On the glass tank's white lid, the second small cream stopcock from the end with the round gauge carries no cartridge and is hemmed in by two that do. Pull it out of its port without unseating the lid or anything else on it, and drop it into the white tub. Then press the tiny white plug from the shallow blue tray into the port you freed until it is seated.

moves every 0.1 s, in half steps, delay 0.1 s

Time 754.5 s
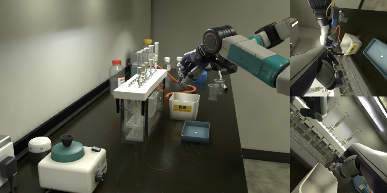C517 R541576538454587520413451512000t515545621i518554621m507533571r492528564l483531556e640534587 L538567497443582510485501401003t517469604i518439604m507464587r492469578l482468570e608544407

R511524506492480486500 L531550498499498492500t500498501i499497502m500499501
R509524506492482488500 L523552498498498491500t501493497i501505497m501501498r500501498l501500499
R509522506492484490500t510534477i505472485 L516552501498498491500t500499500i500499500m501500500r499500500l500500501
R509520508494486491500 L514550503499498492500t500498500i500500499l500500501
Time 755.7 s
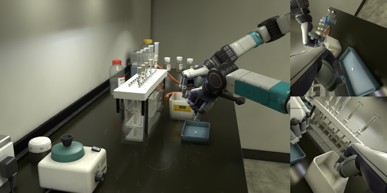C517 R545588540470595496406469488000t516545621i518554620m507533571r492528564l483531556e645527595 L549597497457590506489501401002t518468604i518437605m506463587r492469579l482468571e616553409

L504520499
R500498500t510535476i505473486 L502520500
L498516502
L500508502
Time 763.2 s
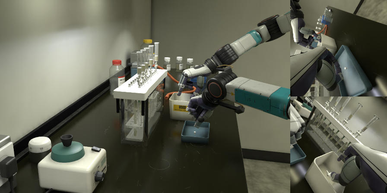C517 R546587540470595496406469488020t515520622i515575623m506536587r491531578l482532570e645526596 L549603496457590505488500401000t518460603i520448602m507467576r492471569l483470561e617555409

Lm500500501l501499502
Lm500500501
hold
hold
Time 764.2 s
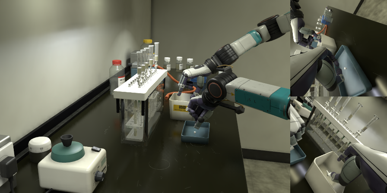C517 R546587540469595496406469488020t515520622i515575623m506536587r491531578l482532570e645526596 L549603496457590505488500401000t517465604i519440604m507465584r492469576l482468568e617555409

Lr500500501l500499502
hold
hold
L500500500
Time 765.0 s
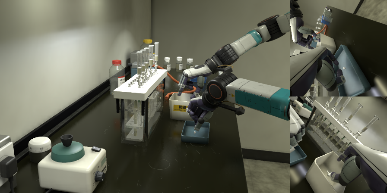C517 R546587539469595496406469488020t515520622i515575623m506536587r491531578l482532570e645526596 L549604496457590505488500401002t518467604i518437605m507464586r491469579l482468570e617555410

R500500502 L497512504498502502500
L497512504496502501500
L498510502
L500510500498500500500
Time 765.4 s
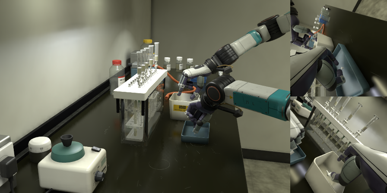C517 R546587540469595496406469489020t515520622i515575623m506536587r491531578l482532570e645526596 L548607497456590503487497401002t518467604i518437605m507464586r491469579l482468570e617555411

L502508498498498500500
L500506498498498502500
L500506500498500502500
L500506500
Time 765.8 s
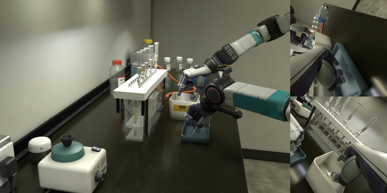C517 R546587540469595496406469488020t515520622i515575623m506536587r491531578l482532570e645526596 L548609496456590501488495401002t518467604i518437605m507464586r491469579l482468570e617556412

hold
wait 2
L500500502
Lt500498500i500502500
Lt500495500i501505499
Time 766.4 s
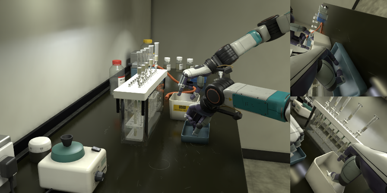C517 R546587540470595496406469488020t515520622i515575623m506536587r491531578l482532570e645526596 L548610497456590501488495401002t518467604i518437605m507464586r491469579l482468570e617556413

hold
Li501505499
Li500505499
Lt500499500i500505499
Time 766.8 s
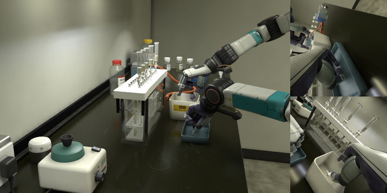C517 R546587540470595496406469488020t515520622i515575623m506536587r491531578l482532570e645526596 L548610497456590501488495401000t518462604i519442604m507464586r491469579l482468570e617556413

Lt500501499i500501499
Lt500499497i500501498m500501497r500501496l501501498
Lt501496498i501503498m500502496l501501496
Lt500498499i500502499m500502496r500501496
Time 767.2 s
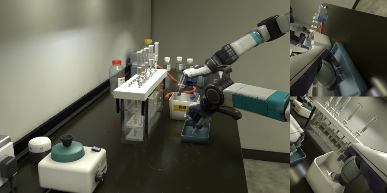C517 R546587540470595496406469488020t515520622i515575623m506536587r491531578l482532570e645526596 L548610497456590501488495401000t517462603i519445603m507464586r491469578l482468570e617556413

Lm500502496r500501496l501500497
Lt500498499i500501500m500501496r500501496l501500497
R502498500 L502498500r500501496
L500496500m500500498
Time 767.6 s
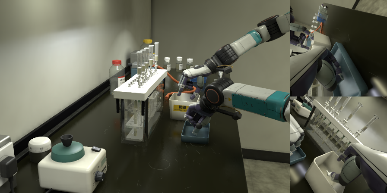C517 R546587540470595496406469489020t515520622i515575623m506536587r491531578l482532570e645526596 L548610497456590501488495401000t517461603i520447602m507466581r492470573l483469565e616556413

L498494498t500497499r500500497
L498490498
L500488498
L500484500
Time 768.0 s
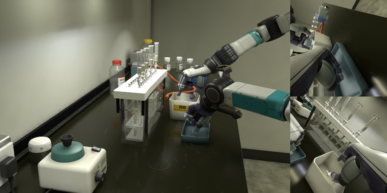C517 R546587540470595496406469488020t515520622i515575623m506536587r491531578l482532570e645526596 L548609497456590501488495401000t517461604i520447602m507466579r492470571l483469563e616555412

L500482500
L502480500
L502480500
L500488500
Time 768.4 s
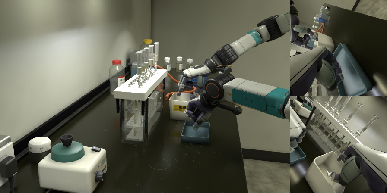C517 R546587540470595496406469488020t515520622i515575623m506536587r491531578l482532570e645526596 L548605497456590501488495401000t517461604i520447602m507466579r492470571l483469563e616555412

hold
hold
L502498500
R500498500 L502496500
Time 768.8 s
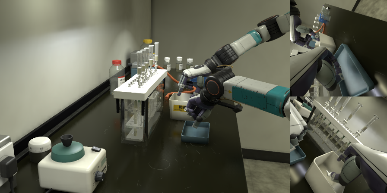C517 R546587540470595496406469488020t515520622i515575623m506536587r491531578l482532570e645526596 L548604497456590501488495401000t517461604i520447602m507466579r492470571l483469563e615554411

R500490500 L500488500t501497497i500501500r500500499
R500482502 L500478498
R499474504 L500472490499502496500
R499468504 L500474480500504490500
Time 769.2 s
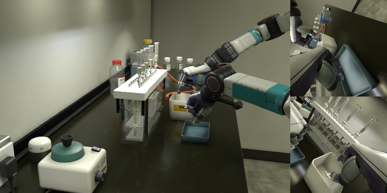C517 R546585540470595496406469489020t515520622i515575623m506536587r491531578l482532570e645525596 L548600496457590501488495401000t518461604i520447602m507466579r492470571l483469563e615554411

R501464506 L497486461501506482500
R500462512500500502500 L496498444501508474500
R500464520503504507500 L498502436500510469500
R501470529504506511500 L496502434500510469500
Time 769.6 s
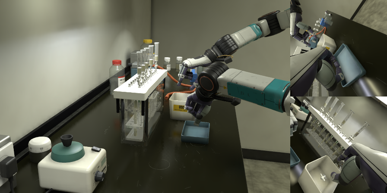C517 R546577542468595496406468489020t515520622i515575623m506536587r491531578l482532570e646521599 L548598486471596503482498402000t518461604i520447602m507466579r492470571l483469563e613549407

R501478539505508515500 L495502438502510470500
R502482543505510515500e526502515 L496504442502510470500
R501484541505510515500e522502512 L495508448501508474500
R499486536504508513500 L496514457500508476500
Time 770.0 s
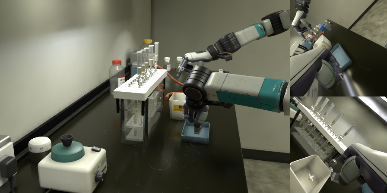C517 R545572551458591503409458494020t515520622i515575623m506536587r491531578l482532570e651521602 L548599473494600506475504403000t518461604i520447602m507466579r492470571l483469563e609545406

R500488533504508513500 L498522465500508478500
R500486531504508513500 L499526473500506480500
R503490529504506511500 L500528480499504484500
R501488527504506509500 L499526486499504486500
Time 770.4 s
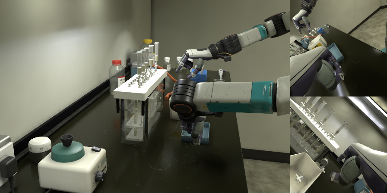C517 R545569559449586508414449498020t515520622i515575623m506536587r491531578l482532570e656523604 L547605466512599506470510405000t518461604i520447602m507466579r492470571l483469563e604543413

R500490524502506509500 L500524490500504490500
R500490522502506509500 L499518496
R501492518503504507500 L500516498
R501492516503504507500 L500512498
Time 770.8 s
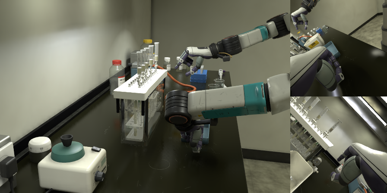C517 R545567565445582512417444500020t515520622i515575623m506536587r491531578l482532570e659524605 L548610464517598506469511406000t518461604i520447602m507466579r492470571l483469563e601542419

R501494516503504507500 L500508500
R502496513501504504500
R501496506 L500500500
R500498502500500502500 Lt500498498
